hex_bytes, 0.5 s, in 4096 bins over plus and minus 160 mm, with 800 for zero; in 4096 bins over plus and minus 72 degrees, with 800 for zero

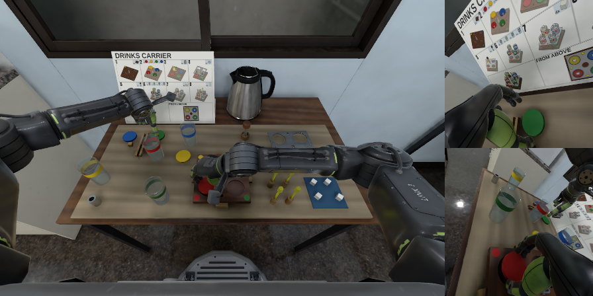R -50 529 267, 0 100 0, -86 0 50, 50, tips 16 14 124, 24 80 125, 6 79 125, -10 43 56, -22 42 51. L -283 516 518, 0 100 -1, 50 -1 -87, 68, tips 15 -6 124, 24 -88 126, 6 -88 125, -10 -40 67, -22 -39 60. Base. Head 0 52. Camera 586, 0 78 62, 100 0 0

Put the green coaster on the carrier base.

7F37E5892800800800A0F80080080080080080080080080080080080080080080083080A9778008008004AE800800800800800800800800800800800800800800800800800800800800
